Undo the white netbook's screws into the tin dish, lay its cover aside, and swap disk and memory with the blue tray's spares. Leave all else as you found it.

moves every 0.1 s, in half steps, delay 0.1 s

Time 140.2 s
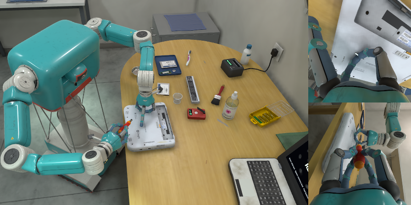C544 R477707423542520588570430482017t500484622i514500622m500514622r484500622e382703385 L500723464500600500598500482000t500505612i596500609m500494612r404500609e495667537

Ri469508477m505465471r530510479 Lr505500505
Ri469508477m505465471r530510479 Lt500496497i494500505m500506496r506500505
Ri469508477m505465471r530510479 Lt500496498i497500502r506500505
Ri469508477m505465471r530510479
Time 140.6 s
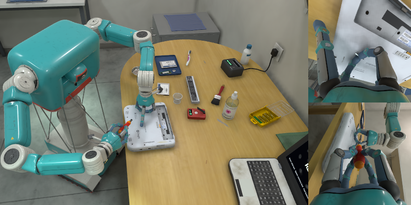C544 R477707423542520588570430482017t500484622i514500622m500514622r484500622e382703385 L500723464500600500598500482000t500505611i588500615m500494611r407500612e495667537

Ri469508477m505465471r530510479
Ri469508477m505465471r530510479 Li501500499r505500504
Ri469508477m505465471r530510479
Ri469508477m505465471r530510479
Ri469508477m505465471r530510479 L499496502
Ri469508477m505465471r530510479 L499490502
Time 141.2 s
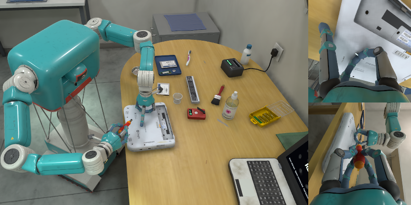C544 R477707423542520588570430482017t500484622i514500622m500514622r484500622e382703385 L500723464500600499598500482000t500505611i583500619m500494611r408500613e496667537

Ri469508477m505465471r530510479 L499484502
Ri469508477m505465471r530510479 L498480499
Ri469508477m505465471r530510479 L498478499
Ri469508477m505465471r530510479 L497478501
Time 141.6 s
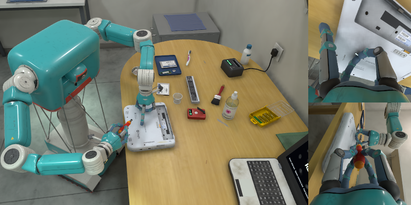C544 R477707423542520588570430482017t500484622i514500622m500514622r484500622e382703385 L500721464500600500598500482000t500505611i583500619m500494611r412500616e495666537

Ri469508477m505465471r530510479 L499482502
Ri469508477m505465471r530510479
Ri469508477m505465471r530510479
Ri469508477m505465471r530510479
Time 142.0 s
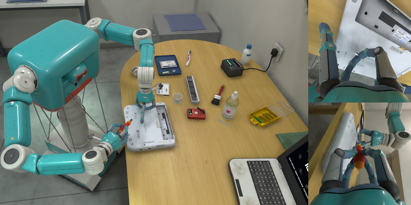C544 R477707423542520588570430482017t500484622i514500622m500514622r484500622e382703384 L500718464500600500598500482000t500505611i583500619m500494611r413500616e495664537

Ri469508477m505465471r530510479
Ri469508477m505465471r530509479 L497496501500518500500
Ri469508477m505465471r530509479 L497496501500548500500
Ri469508477m505465471r530509479 L497496503500568500500
Ri469508477m505465471r530509479 L497496503500574500500
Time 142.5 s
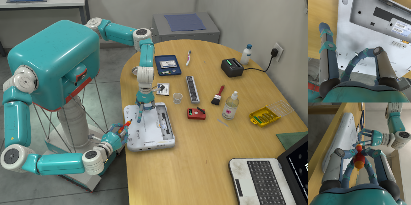C544 R477707423542520588570430482017t500484622i514500622m500514622r484500622e382703384 L500718464500600500592500460000t500505611i583500619m500494611r413500616e495665537

Ri469508477m505465471r530509479 L496496505500576500500
Ri469508477m505465471r530509479 L496496505500576500500
Ri469508477m505465471r530509479 L499496504500576500500
Ri469508477m505465471r530509479 L497496503499576502500
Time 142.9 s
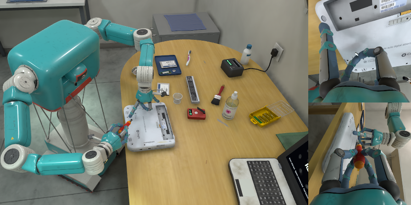C544 R477707423542520588570430482017t500484622i514500622m500514622r484500622e382703385 L499717465500600500556500417000t500505611i583500619m500494611r413500616e496665537

Ri469508477m505465471r530509479 L497496503499576502500
Ri469508477m505465471r530509479 L497496503500576500500
Ri469508477m505465471r530509479 L497496503500576500500
Ri469508477m505465472r530509479 L494496504500576500500
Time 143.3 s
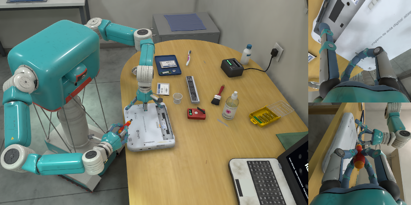C544 R477707423542520588570430482017t500484622i514500622m500514622r484500622e382703385 L499717466500600500503500400000t500505611i583500619m500494611r413500616e496665538

Ri469508477m505465472r530509479 L496496505500576500500
Ri469508477m505465471r530509479 L497496503500576500500
Ri469508477m505465471r530509479 L497496503500576500500
Ri469508477m505465471r530509479 L497496503500576500500
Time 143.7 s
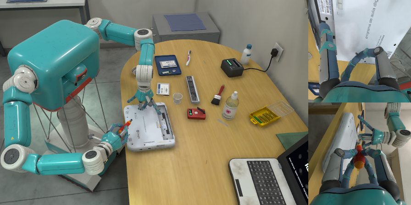C544 R477707423542520588570430482017t500484622i514500622m500514622r484500622e382703385 L498717466500600500449500414000t500505611i583500619m500494611r413500616e496666538

Ri469508477m505465472r530509479 L499496504500576500500
Ri469508477m505465472r530509479 L499496504500576500500
Ri469508477m505465472r530509479 L497496503499576502500
Ri469508477m505465471r530509479 L497496503499576502500
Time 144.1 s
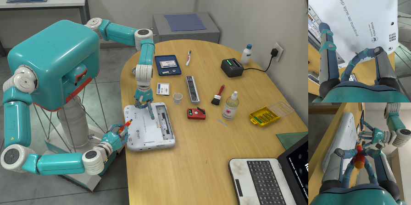C544 R477707423542520588570430482017t500484622i514500622m500514622r484500622e382703385 L498717467500600500411500455000t500505611i583500619m500494611r413500616e497666539

Ri469508477m505465471r530509479 L496496505500574500500
Ri469508477m505465472r530509479 L496496505500576500500
Ri469508477m505465472r530509479 L497496503500576500500
Ri469508477m505465472r530509479 L497496503497574501500
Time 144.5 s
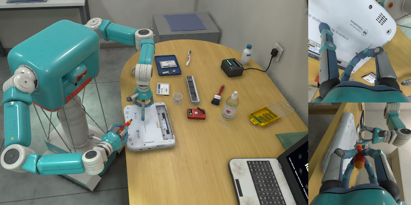C544 R477707423542520588570430482017t500484622i514500622m500514622r484500622e382703385 L497717467500600500400500510000t500505611i583500619m500494611r413500616e497666540

Ri469508477m505465472r530509479 L497500503492558504500
Ri469508477m505465472r530509479 L499504504485528507500
Ri469508477m505465472r530509479 L499506504478508509500
Ri469508477m505465472r530509479 L501508503475500510500
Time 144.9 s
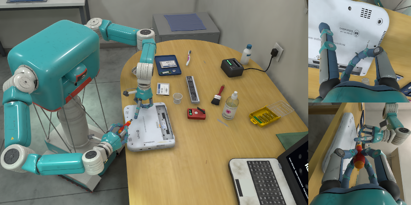C544 R477707423542520588570430482017t500484622i514500622m500514622r484500622e382703385 L497717468496600492409500542000t500505611i583500619m500494611r413500616e499668543

Ri469508477m505465472r530509479 L499510502476500512500
Ri469508477m505465472r530509479 L499510502479500511500
Ri469508477m505465472r530509479 L499510504484500509500
Ri469508477m505465472r530509479 L499508502
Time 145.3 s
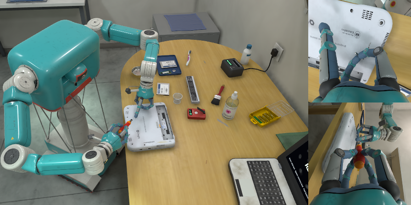C544 R477707423542520588570430482017t500484622i514500622m500514622r484500622e382703385 L497720468489596476409500542000t500505611i583500619m500494611r413500616e503674552

Ri469508477m505465472r530509479 L498508499497500501500
Ri469508477m505465472r530509479 L498508499
Ri469508477m505465472r530509479 L499506502
Ri469508477m505465472r530509479 L499502502
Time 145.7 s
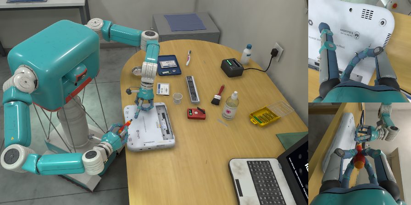C544 R477707423542520588570430482017t500484622i514500622m500514622r484500622e382703385 L497722467487596474409500542000t500505611i583500619m500494611r413500616e504676554

Ri469508477m505465472r530509479
Ri469508477m505465472r530509479
Ri469508477m505465472r530509479
Ri469508477m505465472r530509479
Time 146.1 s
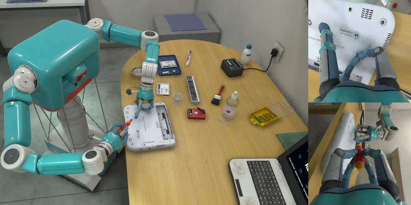C544 R477707423542520588570430482017t500484622i514500622m500514622r484500622e382703385 L497722468487596474409500542000t500505611i583500619m500494611r413500616e504676554

Ri469508477m505465472r530509479
Ri469508477m505465472r530509479 L499500502498500499500
Ri469508477m505465472r530509479 L499502502496500500500
Ri469508477m505465472r530509479 L499502502495500502500
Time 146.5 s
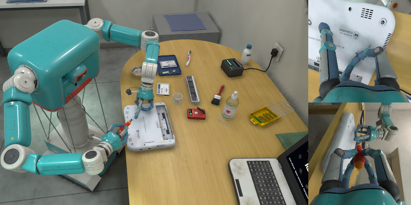C544 R477707423542520588570430482017t500484622i514500622m500514622r484500622e382703385 L497723468488595473409500542000t500505611i583500619m500494611r413500616e504677554

Ri469508477m505465472r530509479
Ri469508477m505465472r530509479
Ri469508477m505465472r530509479
Ri469508477m505465472r530509479
Ri469508477m505465472r530509479 L499496502
Ri469508477m505465472r530509479 L499490502
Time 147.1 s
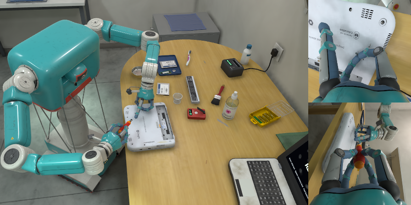C544 R477707423542520588570430482017t500484622i514500622m500514622r484500622e382703385 L497723468487595471409500542000t500505611i583500619m500494611r413500616e504677555

Ri469508477m505465472r530509479 L497484501497500501500
Ri469508477m505465472r530509479 L497480501492500504500
R503500510i469508477m505465472r530509479 L499482502490500505500
R513506528i469508477m505465472r530509479 L499486502487500506500
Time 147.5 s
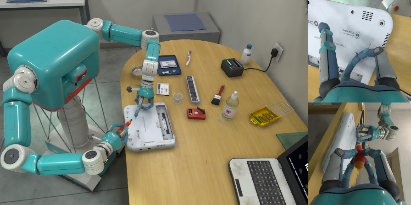C544 R477707423542520588569430482017t500484622i514500622m500514622r484500622e382703385 L497720468485594468409500542000t500505611i583500619m500494611r413500616e505677556

R521510542i469508477m505465472r530509479 L500486500487500506500
R522512544i469508477m505465472r530509479e518508509 L499486502486500508500
R519510539i469508477m505465472r530509479e519506507 L499490502489500507500
R516506536i469508477m505465472r530509479e516508508
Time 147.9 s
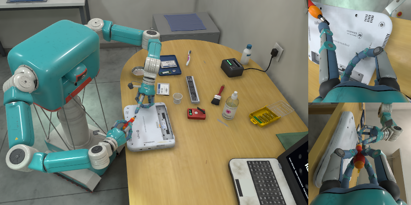C544 R481710431542520588570430483017t500484622i514500622m500514622r484500622e385705386 L497718468481589459409500542000t500505611i583500619m500494611r413500616e506679561

R515504533i469508477m505465472r530509479e516508508 L498496499
R512502530i469508477m505465472r530509479e514506507
R513502528i469508477m505465472r530509479e514506507
R513500528i469508477m505465472r530509479e514506507
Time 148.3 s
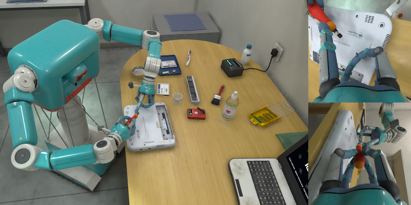C544 R484711438542520588570430483017t500484622i514500622m500514622r484500622e389707388 L497717468480589458409500542000t500505611i583500618m500494611r413500616e506679562

R511500528i469508477m505465472r530509479e512504507
R511502528502500501500i469508477m505465472r530509479e512504507
R509500521i469508477m505465472r530509479
Ri469508477m505465472r530509479
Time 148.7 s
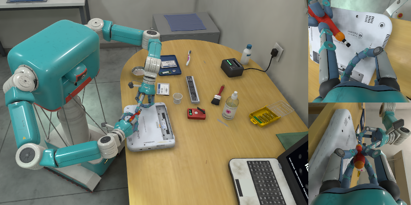C544 R487712444542519589570431482017t500484622i514500622m500514622r484500622e392708390 L497717468480589458409500542000t500505611i584500618m500494611r413500616e506679562

R499498504i469508477m505465472r530509479
Ri469508477m505465472r530509479
Ri469508477m505465472r530509479
R497496497i469508477m505465472r530509479
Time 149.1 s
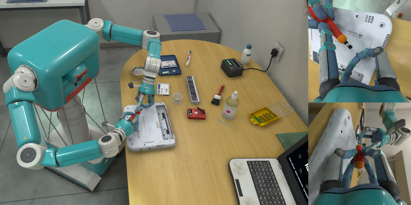C544 R487712445542519589570431482017t500484622i514500622m500514622r484500622e393708390 L497717468480589458409500542000t500505611i584500618m500494611r413500616e506679562

R495496492i469508477m505465472r530509479
R489494483i469508477m505465472r530509479
R485494473i469508477m505465472r530509479
R479490460i469508477m505465472r530509479
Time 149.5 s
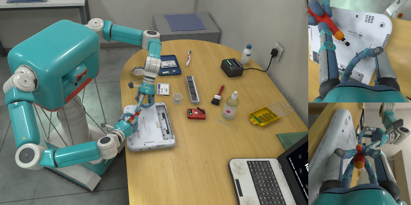C544 R486712442542519589570431482017t500484622i514500622m500514622r484500622e392708389 L497717468480589458409500542000t500505611i584500618m500494611r413500616e506679562

R475488452i469508477m505465472r530509479
R473484452i469508477m505465472r530509479 L497500501503500497500
R473482452i469508477m505465472r530509479 L498506499510500495500
R475482454i469508477m505465472r530509479 L498508499515500493500
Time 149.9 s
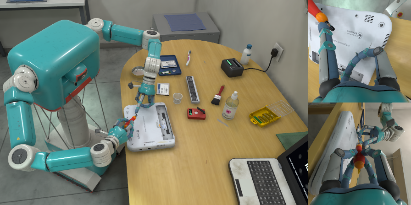C544 R481710432542519589570431482017t500484622i514500622m500514622r484500622e387706387 L497718468481590460409500542000t500505611i584500618m500494611r413500616e506679561

R477484459i469508477m505465472r530509479e481484489 L498508499516500491500m500507495
R482486470i469508477m505465472r530509479 L498508499514500492500
R488490481i469508477m505465472r530509479 L497510501511500493500
R493492491i469508477m505465472r530509479 L499510502
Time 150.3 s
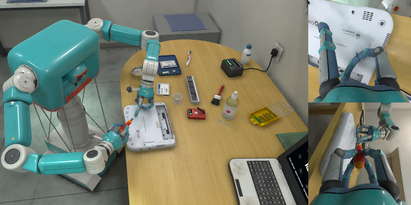C544 R477707424542519589570431482017t500484622i514500622m500514622r484500622e383704385 L497720467486594470409500542000t500505611i584500618m500494611r413500616e505677556

Ri469508477m505465472r530509479 L497510501503500499500
Ri469508477m505465472r530509479 L497506501t500498499i501500499m500504498
Ri469508477m505465472r530509479 Lt500500501i501500500m500501500
Ri469508477m505465472r530509479 Lt500502500m500498500
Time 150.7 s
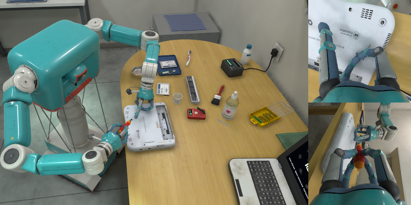C544 R477707423542519589570431482017t500484622i514500622m500514622r484500622e382703384 L497723468487595472409500542000t500505611i583500619m500494611r413500616e504677555

R498498499498500499500i469508477m505465472r530509479 Lt500503500i501500499m500497500
Ri469508477m505465472r530509479 Lt500505500m500496500
Ri469508477m505465472r530509479 Lt500507500i504500498m500494500r497500498
R499496502i469508477m505465472r530509479 Lt500507500i508500494m500494500r495500496
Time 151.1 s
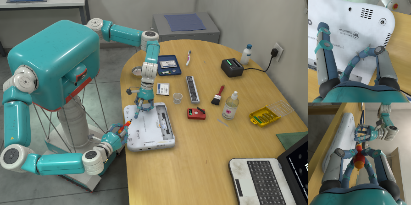C544 R477707423542520588570430482017t500484622i514500622m500514622r484500622e382703384 L497723468487595472409500542005t500509611i584500618m500491611r413500616e504677555

Ri469508477m505465472r530509479 Li510500493m500496500r493500494
Ri469508477m505465472r530509479 L498498499t500503500i508500493r494500495
Ri469508477m505465472r530509479 Lt500500501i506500495r494500495
Ri469508477m505465472r530509479
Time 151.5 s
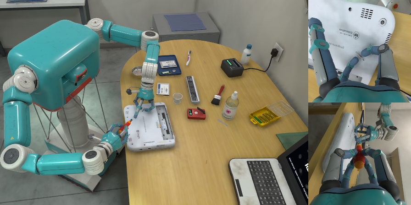C544 R477707423542520588570430482017t500484622i514500622m500514622r484500622e382703384 L497723468487595472409500542014t500514611i593500611m500487611r408500613e504677555

Ri469508477m505465472r530509479 Lt500498499i501500499m500503498r497500497
Ri469508477m505465472r530509479 Li496500503r501500501
Ri469508477m505465472r530509479 Lt500498498i495500504m500504498r503500502
Ri469508477m505465472r530509479 Lt500500501i502500498m500499502r498500498
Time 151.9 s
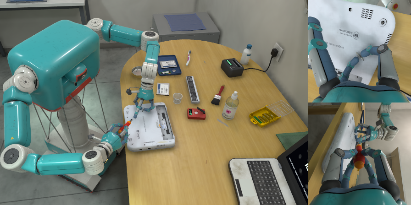C544 R477707423542520588570430482017t500484622i514500622m500514622r484500622e382703384 L497723467487595472409500542011t500513610i593500611m500489609r406500610e504677555

Ri469508477m505465472r530509479 Lm500498502
Ri469508477m505465472r530509479 Lr497500497
Ri469508477m505465472r530509479 L501496503
Ri469508477m505465472r530509479 L502496505
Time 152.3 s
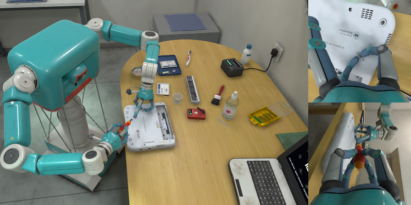C544 R477707423542520588570430482017t500484622i514500622m500514622r484500622e382703384 L497723467487595472409500542011t500512611i595500609m500488611r404500609e504677555

Ri469508477m505465472r530509479 L500498504
Ri469508477m505465472r530509479 L499500504
Ri469508477m505465472r530509479
Ri469508477m505465472r530509479 L499500502
Ri469508477m505465472r530509479
Ri469508477m505465472r530509479
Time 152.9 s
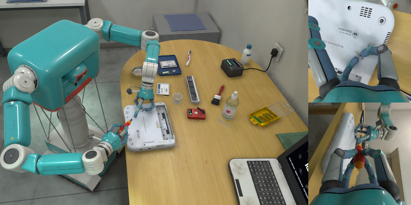C544 R477707423542520588570430482017t500484622i514500622m500514622r484500622e382703384 L497723468487595472409500542011t500512611i596500608m500488611r404500608e504677555

Ri469508477m505465472r530509479
Ri469508477m505465472r530509479 Lt500496500m500504500
Ri469508477m505465472r530509479
Ri469508477m505465472r530509479 Lt500496500m500505500
Ri469508477m505465472r530509478 Lt500496501m500504501
Ri469508477m505465472r530509478 Lt500496501m500504501
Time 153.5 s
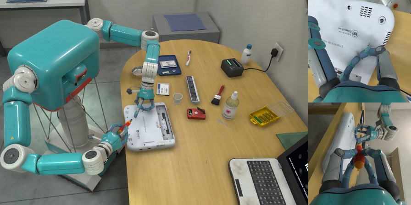C544 R477707423542520588570430482017t500484622i514500622m500514622r484500622e382703384 L497723468487595472409500542003t500508610i596500608m500492611r404500608e504677556

Ri469508477m505465472r530509479 Lt500496501m500504501
Ri469508477m505465472r530509479 Lt500500499m500502499
Ri469508477m505465472r530509479 L498500499t500498497i499500501m500504496r501500502
Ri469508477m505465472r530509479 Li497500503r503500503
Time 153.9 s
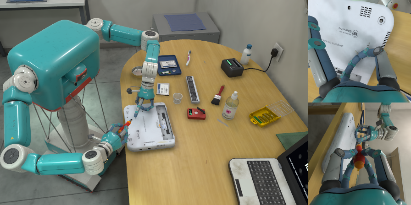C544 R477707423542520588570430482017t500484622i514500622m500514622r484500622e382703384 L498723468487595472409500542000t500506611i596500608m500493612r404500608e504677556

Ri469508477m505465472r530509479 Lt500496498i496500503m500505497r505500504
Ri469508477m505465472r530509479 Lt500497499i495500504m500504498r505500504
Ri469508477m505465472r530509479 Li495500504r505500504
Ri469508477m505465472r530509479 Lr504500503
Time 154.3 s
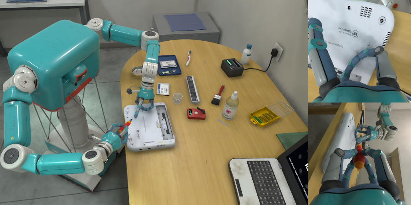C544 R477707423542520588570430482017t500484622i514500622m500514622r484500622e382703384 L497723468487595472409500542000t500506611i592500612m500493611r409500612e504677555

Ri469508477m505465472r530509479 Li497500502r505500503
Ri469508477m505465472r530509479 Li496500503m500505497r504500503
Ri469508477m505465472r530509479 Lt500497498i496500503r503500502
Ri469508477m505465472r530509479 L498494499i496500503r503500502
Ri469508477m505465472r530509479 L498490499
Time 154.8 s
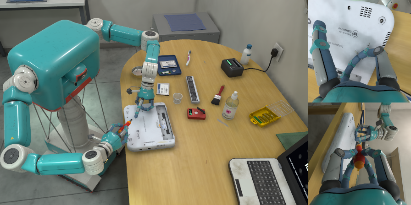C544 R477707423542520588570430482017t500484622i514500622m500514622r484500622e382703384 L497723468487595472409500542000t500506611i587500616m500493611r414500616e504677555

Ri469508477m505465472r530509479 L499484502496500500500i498500501
R503498510i469508477m505465472r530509479 L499480502490500503500
R511502528i469508477m505465472r530509479 L499480502486500508500i501500499r499500499
R517506541i469508477m505465472r530509479 L499480502484500509500
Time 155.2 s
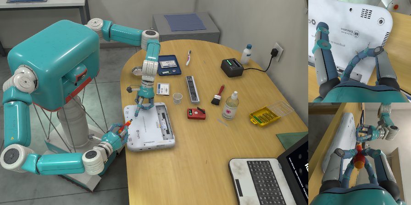C544 R477707423542520588570430482017t500484622i514500622m500514622r484500622e382703384 L497720468486594469409500542000t500506611i584500618m500493611r416500617e505677557

R520506544i469508477m505465472r530509479 L499482502479500509500i502500499r498500499
R521504542i469508477m505465472r530509479 L499484502482500508500
R520506544i469508477m505465472r530509479 L499488502486500508500
R518508543i469508477m505465472r530509479e518506509 L499492502492500504500
